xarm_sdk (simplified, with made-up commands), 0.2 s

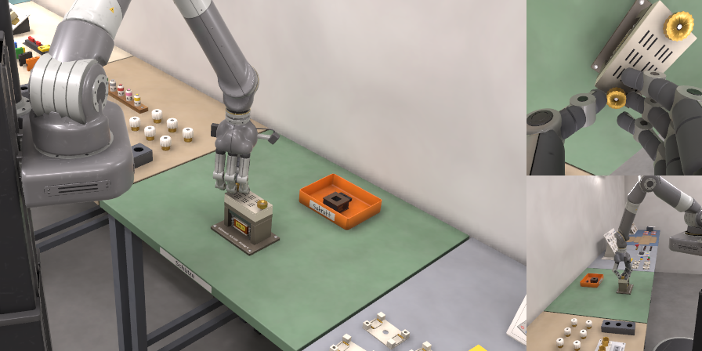R 441 255 130, 0 1 -100, -47 -88 -1, 21, tips 0 -21 176, 30 16 176, 0 24 179, -30 15 177. Base. Camera 62 -1297 1123, 24 82 -52, 97 -25 4
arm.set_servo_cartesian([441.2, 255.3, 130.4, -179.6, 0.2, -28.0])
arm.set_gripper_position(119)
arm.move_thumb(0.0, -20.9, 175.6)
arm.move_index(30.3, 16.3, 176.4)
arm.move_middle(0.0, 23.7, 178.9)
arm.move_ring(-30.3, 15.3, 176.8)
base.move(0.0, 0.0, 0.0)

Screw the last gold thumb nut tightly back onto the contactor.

arm.set_servo_cartesian([440.6, 254.6, 131.3, -180.1, 0.3, -22.0])
arm.set_gripper_position(146)
arm.move_thumb(0.0, -23.9, 175.6)
arm.move_index(30.3, 19.3, 176.4)
arm.move_middle(0.0, 26.7, 178.9)
arm.move_ring(-30.3, 18.3, 176.8)
